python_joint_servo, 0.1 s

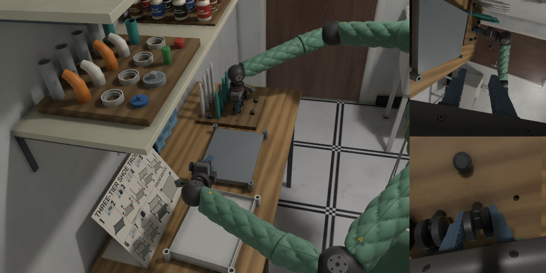R joints 66 42 -81 75 74 -78 33, 898 -341 53, 0 0 -100, 0 100 0, 35. L joints 50 52 -54 84 -42 63 8, 846 270 252, 5 -96 -28, 1 -28 96, 35. Torso joints 780. Base. Camera 446 1259 1298, 29 -70 -65, -95 -30 -10
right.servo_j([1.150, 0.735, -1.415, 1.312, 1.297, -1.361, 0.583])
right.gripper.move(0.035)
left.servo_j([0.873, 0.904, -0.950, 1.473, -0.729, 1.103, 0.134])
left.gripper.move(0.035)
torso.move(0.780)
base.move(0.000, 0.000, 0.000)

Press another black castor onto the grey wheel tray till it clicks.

right.servo_j([1.155, 0.738, -1.413, 1.319, 1.299, -1.370, 0.585])
right.gripper.move(0.026)
